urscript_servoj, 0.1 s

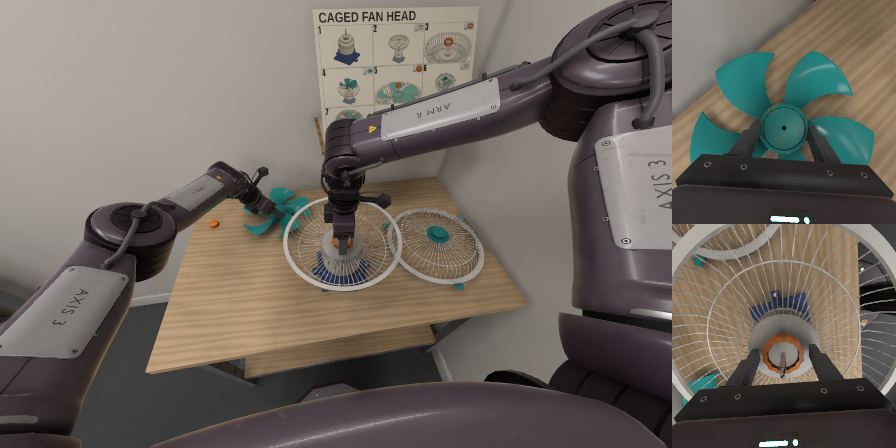R joints 122 19 -128 101 -59 24 -91, 486 -93 159, 0 0 -100, -98 18 0, 70. L joints 83 6 -126 26 -31 35 87, 748 111 36, 31 -37 -88, -77 -64 0, 65. Torso joints 744. Base. Head -10 49. Camera 134 -13 632, 65 -11 -76, -17 -99 0
servoj([2.1234, 0.3354, -2.2344, 1.7602, -1.0226, 0.4189, -1.5905]) # right
rq_move(93) # right
servoj([1.4441, 0.1048, -2.2000, 0.4555, -0.5483, 0.6073, 1.5155]) # left
rq_move(104) # left
set_torso([0.744])
set_base([0.000, 0.000, 0.0000])
set_head([-0.1728, 0.8513])

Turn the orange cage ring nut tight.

servoj([2.1413, 0.3236, -2.2588, 1.7623, -0.9969, 0.4326, -1.7738]) # right
rq_move(186) # right
servoj([1.4429, 0.1031, -2.2016, 0.4531, -0.5476, 0.6064, 1.5153]) # left
rq_move(126) # left
set_base([0.000, 0.000, 0.0001])
